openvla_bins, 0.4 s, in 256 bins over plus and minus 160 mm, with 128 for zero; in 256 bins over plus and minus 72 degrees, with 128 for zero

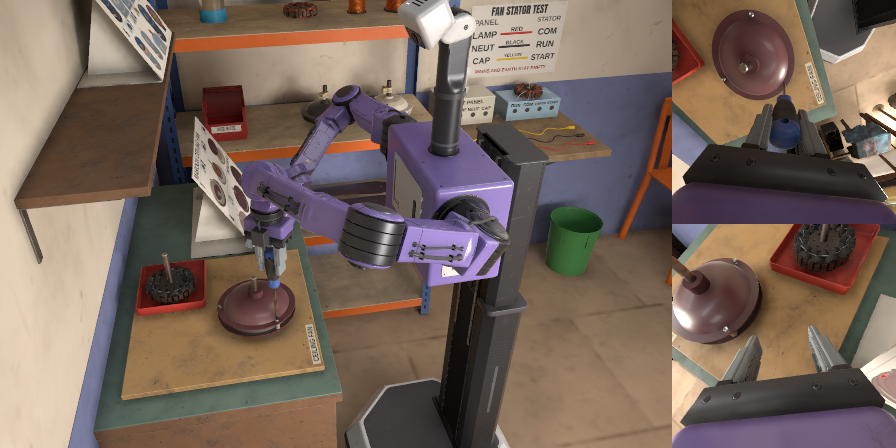R -207 67 1548, -47 88 -4, -74 -36 57, 66. L -141 91 1265, 1 84 54, 91 22 -36, 33. Base. Camera 988, -1 -84 -55

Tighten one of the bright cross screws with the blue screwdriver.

128 128 128 128 128 128 179 128 126 127 130 183 165 0 128 128 128
